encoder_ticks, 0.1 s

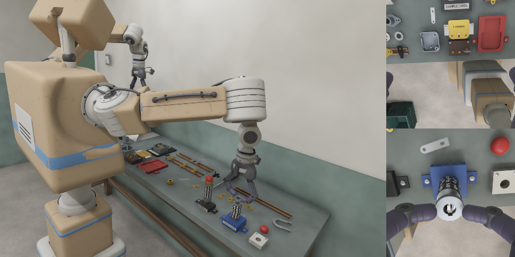R joints 119 60 -133 101 -70 10 -136, 359 -452 106, 0 0 -100, -11 -99 0, 24, tips 0 -22 129, 0 19 131. L joints 136 17 -115 87 -84 43 -118, 399 204 327, 0 0 -100, 0 -100 0, 126, tips 0 75 146, 0 -74 147. Torso joints 550. Base. Camera -252 -782 569, 70 64 -32, 69 -72 7
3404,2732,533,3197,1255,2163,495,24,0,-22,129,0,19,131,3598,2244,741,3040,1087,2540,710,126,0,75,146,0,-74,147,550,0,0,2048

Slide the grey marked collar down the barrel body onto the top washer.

3407,2733,534,3200,1252,2163,497,9,0,-15,126,0,7,125,3598,2244,741,3041,1087,2541,710,126,0,75,146,0,-74,147,550,0,0,2048
